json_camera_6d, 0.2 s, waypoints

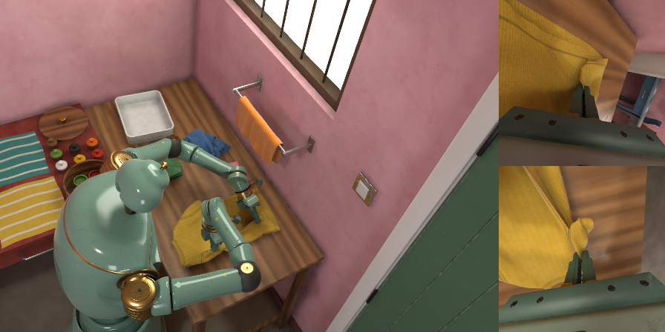R -130 302 1787, -4 73 68, 50 61 -62, 4. L 32 221 1961, 39 86 33, 43 15 -89, 2. Base. Camera 1672, 12 -63 -77
{"right": {"position": [-0.130, 0.302, 1.787], "rotation": [0.864, -0.317, 0.392, 0.502, 0.606, -0.617], "gripper": 0.004}, "left": {"position": [0.032, 0.221, 1.961], "rotation": [0.813, -0.488, 0.316, 0.434, 0.148, -0.888], "gripper": 0.002}, "base": [0.000, 0.000, 0.000]}

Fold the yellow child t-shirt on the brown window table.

{"right": {"position": [-0.140, 0.295, 1.803], "rotation": [0.864, -0.319, 0.390, 0.504, 0.555, -0.662], "gripper": 0.001}, "left": {"position": [0.033, 0.221, 1.960], "rotation": [0.809, -0.494, 0.318, 0.441, 0.152, -0.884], "gripper": 0.000}, "base": [0.000, 0.000, -0.001]}
